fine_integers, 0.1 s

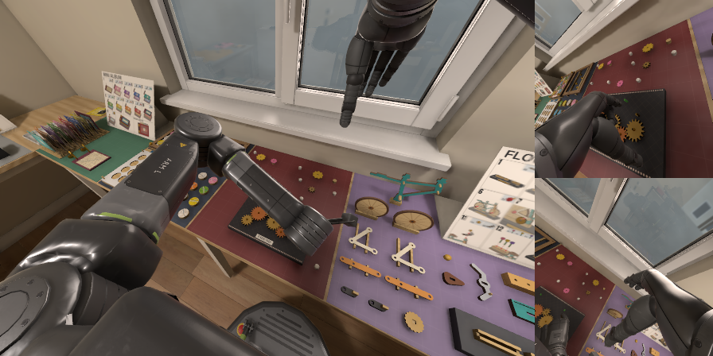R 436 28 432, 0 0 -100, 100 0 0, 96, tips 15 -12 123, 21 106 124, 4 106 125, -13 107 122, -28 104 102. L 371 78 62, 0 0 -100, -85 -53 0, 70, tips 15 10 123, 16 -105 124, 6 -45 80, -10 -40 66, -21 -39 60. Camera 108 34 574, 61 29 -74, 40 -92 -3
43646,2775,43173,-22207,-22209,46,9600,1494,-1202,12307,2112,10564,12424,394,10633,12532,-1255,10668,12163,-2815,10436,10223,37056,7750,6235,27503,-15154,-41,7029,1472,1029,12338,1606,-10536,12391,570,-4464,7984,-1012,-4040,6594,-2149,-3893,5979

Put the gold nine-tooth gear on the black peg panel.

43632,2784,43180,-22215,-22216,40,9600,1492,-1200,12307,2112,10562,12425,393,10631,12533,-1256,10666,12164,-2816,10434,10224,37063,7751,6234,27499,-15155,-40,7101,1459,1202,12329,1565,-10583,12383,612,-4362,7460,-1017,-4059,6600,-2072,-3911,5986
